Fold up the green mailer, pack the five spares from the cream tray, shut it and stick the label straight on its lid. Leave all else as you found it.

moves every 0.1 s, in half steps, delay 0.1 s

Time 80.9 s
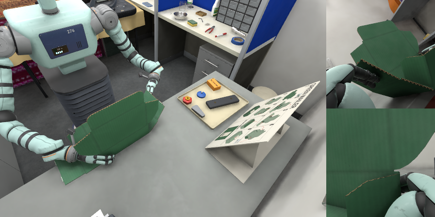C548 R448658330573552544564468430054t517505601i518573605m503572605e335641358 L483652403479569430488569572081t513511603i518409604m504410605e451655507

L498496498500498504500
Ri499500501 L489490489504486518500i501499500e481508494
L476482480507472531500e462516486
L470476477508466539500e447522475
L469474475508464541500
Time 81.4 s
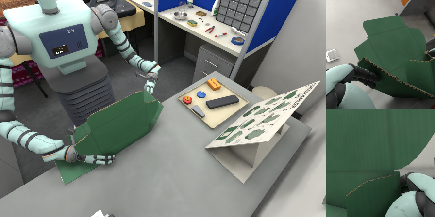C548 R448658330573552544564468430055t517505601i517573606m503572605e335641358 L480650401477567430466562571081t513511603i518409604m504410605e444658504

Ri500498500 L471474475510462539500i501500500e441518456
L469474475508462537500i500501500e452512459
L467478473506460521500e441512454
L467482473508456501500e420508446
L467484471509454487500e410500445
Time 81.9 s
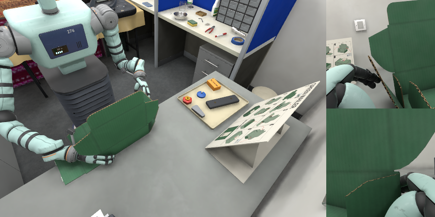C548 R448658330573552544564468430054t517505601i517572606m503572605e335641358 L472644394485566427426542553081t513511603i518411604m504410605e426662491

Ri501499499 L469486469510456479500e417494450
L478486464510470475500e458494458
L491486455509486473500e507498467
L498490458506506477500e555504488
L501494470503522486500i501501500e590506511
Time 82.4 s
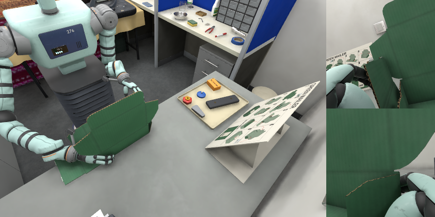C548 R448658330573552544564468430054t517506601i518572605m503572605e335641358 L468640385519570432424555535081t512511603i517411604m504410605e421661482

Ri500501501 L500498480503530492500t501499501i501502501e607502525
L497498486501532494500i501503501e612492533
L495500488502532496500i501504501e602484532
L495500488502534498500t502497501i501505501
L495500488504532504500
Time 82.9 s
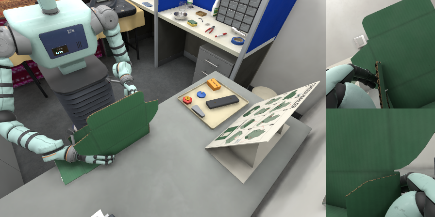C548 R448658330573552544564468430055t517506601i518573605m503572605e335641358 L467640380504571429441559555081t513512603i517414604m504410605e449659489

L497502486507532509500t501497501i501505502
Ri501499500 L497504486507532511500i501506502
L497504488509530511500
L497504486513526513500i502504501
Ri500499500 L497506486518522516500t500497500
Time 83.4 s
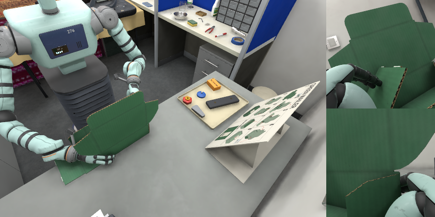C548 R448658330573552544564468430054t517506601i518573605m503572605e335641358 L466641378478574437455550574081t514511603i517418606m504410605e470648490

L499508486520520516500
L499508486522520516500t499498500
Ri500499500 L499510488526514517500t499498500m500501501
L501512490528508515500t499497500i499495499
L501510492527506511500t499497501i499491498
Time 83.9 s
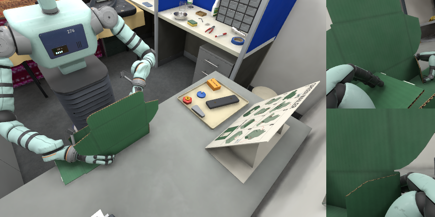C548 R448658330573552544564468430054t517506601i518572605m503572605e335641358 L465644376457580458462526589081t514509603i519421607m504409605e483637484

L501510492523504510500t499496501i499492498m499503501
L501506494515502507500i500495499
hold
Lt499497500
Lt499498500
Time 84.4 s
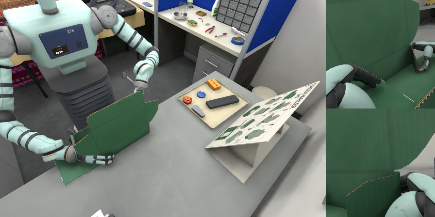C548 R448658330573552544564468430054t517506601i518572605m503572605e335641358 L465646375451582470463512592081t514507603i518413605m504409605e486633480

Lm498504500
hold
Lm498504501
hold
Lm497505501
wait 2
Lm498505501
hold
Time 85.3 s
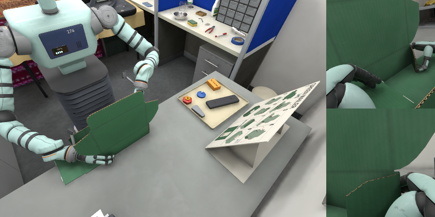C548 R448658330573552544564468430054t517506601i518572605m503572605e335641358 L465645375451582470463512592081t513507603i518413605m503410605e486633480

Lt498498500
Lm498506501
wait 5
Lm498506501
hold
L496502502500502498500
Ri500501500 L489502511497508494500m499506501
L489502515492520485500t499499501m499506501
L503504508485536473500t500503501
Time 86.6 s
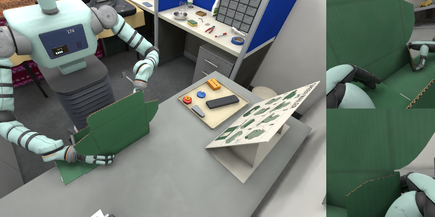C548 R448658330573552544564468430055t517506601i518573605m503572605e335641358 L464646377454584471471517594081t512505603i518413605m503412606e487633482

Ri500499500 L516508498480546464500t501504501
L522510496480550460500t501504499
L522510496480552460500m499501500
L519510494478550462500t500501500m499500500e501498486
L518508494480544466500m500499500
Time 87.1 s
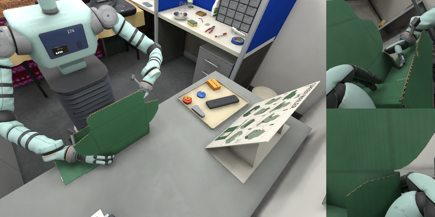C548 R448658330573552544564468430054t517506601i518573605m503572605e335641358 L470649377473592470526537589081t513510603i518412605m503414606e489629481

L514506497485534473500m500498500
L510504497492522481500m500498500
L504502496497510490500m500498500
hold
Lm500499500
